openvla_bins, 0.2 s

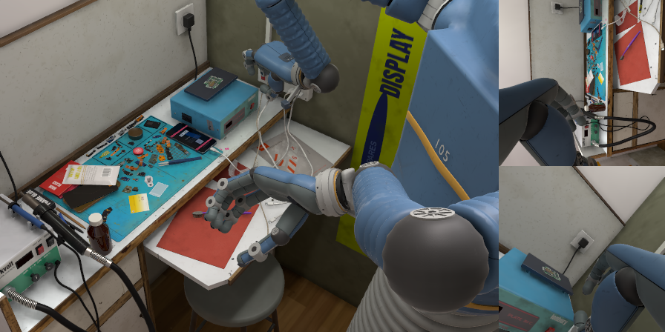R 26 -269 1832, -29 27 92, -56 -83 7, 21, tips 29 42 176, 31 108 178, 11 70 120, -19 65 107. L -27 148 1180, -72 68 14, 45 61 -65, 72, tips 27 -26 198, 37 -124 200, 7 -123 200, -22 -125 194. Camera 1240, 3 -74 -67

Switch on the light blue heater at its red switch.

127 140 141 127 122 142 36 128 128 128 128 128 128 128 128 128 128 128 128 128 128 128 128 128 128 119 128 128 128 128 128 128 128 128 128 128 128 128
